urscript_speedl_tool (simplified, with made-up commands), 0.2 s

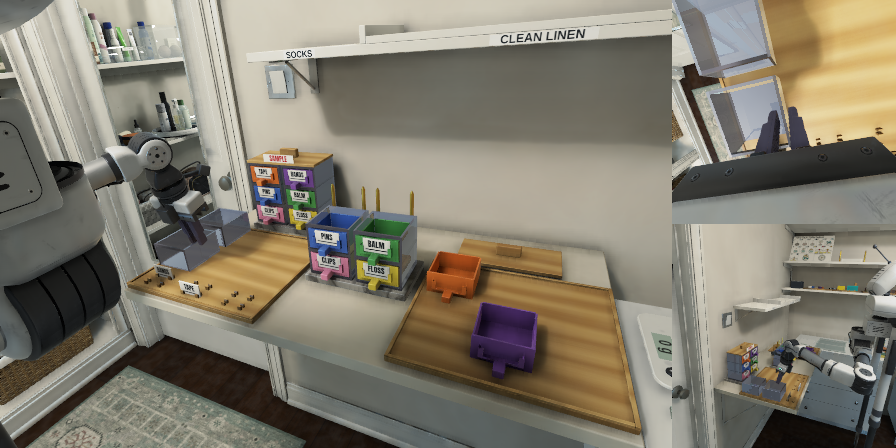R -345 379 799, 12 97 23, 89 0 -45, 14. Base. Camera 456, -3 42 91, 100 8 0

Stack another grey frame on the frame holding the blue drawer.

speedl(in_tool([-0.013, 0.000, 0.050, 0.00, 0.00, 0.00]), a=5)
rq_move(222)
set_base([0.000, 0.000, 0.00])
